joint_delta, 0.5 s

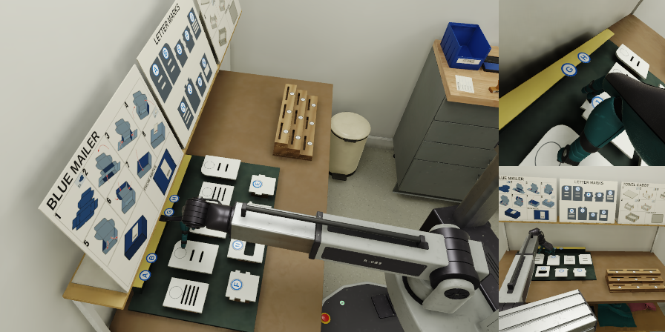R joints 21 92 200 -25 -77 85, 728 -326 60, 23 13 -97, -15 -98 -17, 93, tips 15 -10 122, 24 104 119, 6 105 123, -9 31 78, -18 32 71. Torso joints 546. Base. Camera 676 371 1139, -14 -65 -75, -98 18 3

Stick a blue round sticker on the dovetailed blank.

R517507481524572322500t500500500i500499500m500500500r500500500l501500500 B500500500
